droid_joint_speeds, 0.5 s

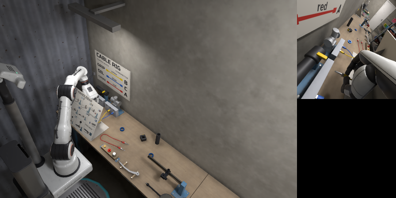R joints -44 43 70 -55 110 109, 551 359 84, 2 11 -99, -9 -99 -11, 0, tips 24 53 154, 26 78 156, 9 64 89, -14 61 79, -31 60 72. Torso joints 528. Base. Camera -222 -851 1439, 58 46 -68, 67 -74 8

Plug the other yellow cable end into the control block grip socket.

[-0.09, 0.13, -0.03, 0.06, -0.24, 0.25, 1.00, 0.000, 0.000, 0.000, 0.000, 0.000, 0.000, 0.000, 0.000, 0.000, 0.000, 0.000, 0.000, 0.000, 0.000, 0.000, 0.000, 0.000, 0.000, 0.000]
